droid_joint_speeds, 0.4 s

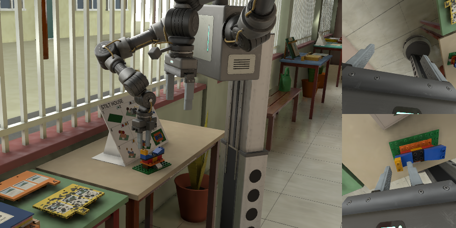R joints 69 16 -120 118 -67 -35 73, 302 -141 119, 0 0 -100, -89 -46 0, 37. L joints -29 128 20 115 -62 23 138, 427 468 466, 0 0 -100, 0 -100 0, 110. Torso joints 929. Base. Camera 894 1481 725, -39 -88 -26, -92 39 4

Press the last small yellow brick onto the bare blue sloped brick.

[0.45, 0.42, 0.06, 0.53, -0.13, 0.27, 0.24, 0.65, 0.00, 0.00, 0.00, 0.00, 0.00, 0.00, 0.00, 0.00, -0.001, 0.000, 0.000, 0.000]
